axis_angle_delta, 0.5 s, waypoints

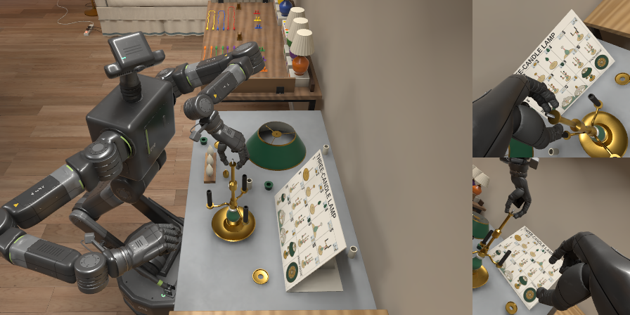R 323 -375 340, 36 54 -76, 42 63 65, 28, tips 15 17 124, 15 76 126, 7 44 74, -10 41 66, -21 39 59. L 373 -36 339, 1 0 -100, -99 -11 -1, 25, tips 15 -27 124, 24 -67 125, 6 -67 125, -10 -40 66, -22 -39 59. Base. Camera 681 -864 1197, -24 69 -69, 94 33 0

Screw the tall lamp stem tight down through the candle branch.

right position: 0.0 0.1 0.0; rotation: -1.00 -0.07 -0.02 0.1; gripper: 2.7; thumb: 0.0 0.0 0.0; index: 0.0 0.0 0.0; middle: 0.0 0.0 -0.1; ring: 0.0 0.0 0.0; little: 0.0 0.0 0.0
left position: -0.1 0.2 -0.1; rotation: -0.08 0.42 -0.90 1.5; gripper: 1.8; thumb: 0.0 -0.4 0.0; index: 0.0 0.3 0.0; middle: 0.0 0.5 0.0; ring: 0.0 0.0 0.0; little: 0.1 0.0 0.0
base: 0.0 0.0 0.0
